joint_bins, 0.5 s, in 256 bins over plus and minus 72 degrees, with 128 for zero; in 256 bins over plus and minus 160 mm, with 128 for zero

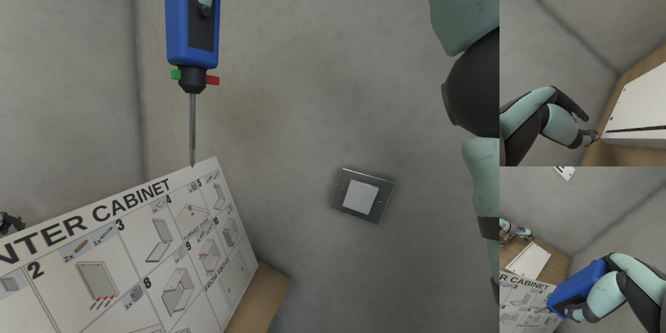R joints 159 49 -75 59 156 -138 92, 459 -85 482, 0 0 -100, 99 17 0, 37, tips 11 14 104, 17 63 105, 3 63 106. L joints 82 67 -64 86 52 -26 53, 744 223 61, 53 -20 -82, -77 29 -57, 10, tips 13 -23 105, 13 -54 105, 5 -37 62. Torso joints 142. Base. Head -28 7. Camera 225 -42 410, 82 -46 -34, -45 -89 12

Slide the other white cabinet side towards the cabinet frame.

128 128 128 128 128 128 128 71 127 128 128 128 128 128 128 128 128 120 121 133 124 117 129 131 30 128 128 128 128 128 128 128 128 128 128 128 128 128 128 128
